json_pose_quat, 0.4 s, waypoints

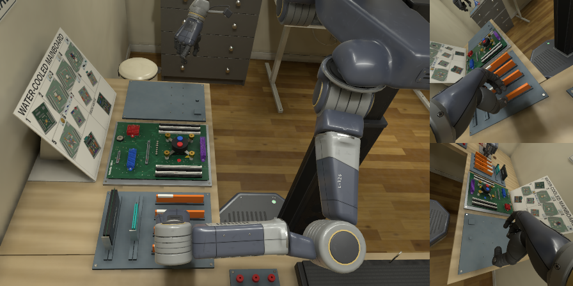R 383 -300 161, 0 0 -100, 49 87 1, 32, tips 15 15 109, 16 80 109, 6 44 74, -10 40 66, -21 39 60. L 408 350 62, 0 2 -100, 0 100 2, 11, tips 16 -34 123, 23 -61 124, 6 -61 124, -10 -40 65, -21 -39 59. Base. Camera 424 746 825, -12 -69 -72, -99 6 10
{"right": {"position": [0.383, -0.300, 0.161], "rotation": [0.001, 0.255, 0.967, 0.002], "gripper": 0.032, "thumb": [0.015, 0.015, 0.109], "index": [0.016, 0.080, 0.109], "middle": [0.006, 0.044, 0.074], "ring": [-0.010, 0.040, 0.066], "little": [-0.021, 0.039, 0.060]}, "left": {"position": [0.408, 0.350, 0.062], "rotation": [0.001, 0.000, -1.000, -0.008], "gripper": 0.011, "thumb": [0.016, -0.034, 0.123], "index": [0.023, -0.061, 0.124], "middle": [0.006, -0.061, 0.124], "ring": [-0.010, -0.040, 0.065], "little": [-0.021, -0.039, 0.059]}, "base": [0.000, 0.000, 0.000]}

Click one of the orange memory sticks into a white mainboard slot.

{"right": {"position": [0.383, -0.305, 0.162], "rotation": [0.000, 0.257, 0.966, 0.000]}, "left": {"position": [0.408, 0.351, 0.062], "rotation": [0.001, 0.001, -1.000, -0.008], "gripper": 0.020, "thumb": [0.015, -0.029, 0.125], "index": [0.023, -0.064, 0.125], "middle": [0.006, -0.064, 0.125], "ring": [-0.010, -0.041, 0.066], "little": [-0.021, -0.039, 0.060]}}
